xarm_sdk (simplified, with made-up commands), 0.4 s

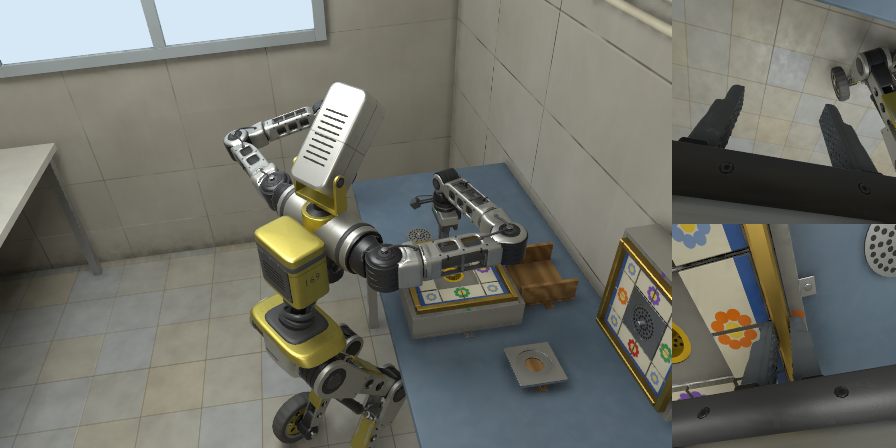R 402 -90 99, 0 0 -100, 53 85 0, 13. L 353 397 162, 0 0 -100, -52 -85 0, 70. Base. Camera -584 -933 1161, 46 65 -61, 78 -62 -8
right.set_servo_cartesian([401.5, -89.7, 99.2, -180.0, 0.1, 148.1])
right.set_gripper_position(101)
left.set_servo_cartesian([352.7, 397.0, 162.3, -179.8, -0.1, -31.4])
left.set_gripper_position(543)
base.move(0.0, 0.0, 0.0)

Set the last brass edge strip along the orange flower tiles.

right.set_servo_cartesian([401.6, -89.6, 99.7, -180.0, 0.1, 148.1])
right.set_gripper_position(216)
